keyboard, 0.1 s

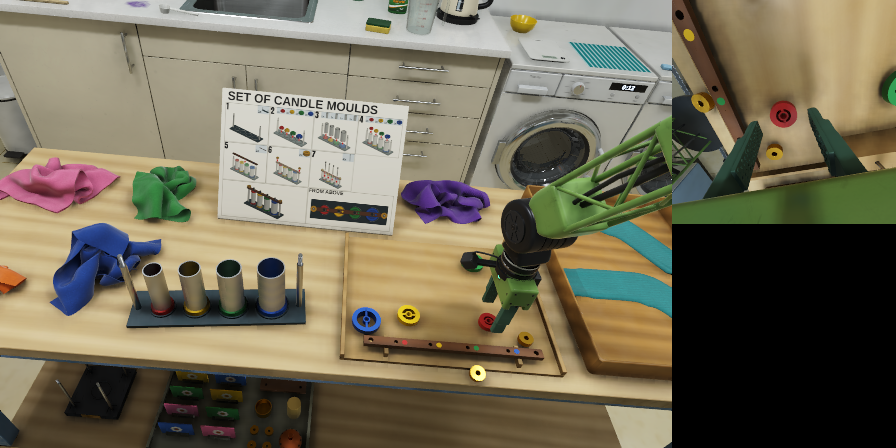R 360 714 531, 0 100 0, 1 0 100, 60. Base. Camera 760, 5 68 73, 100 -8 0

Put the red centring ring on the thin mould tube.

> f4
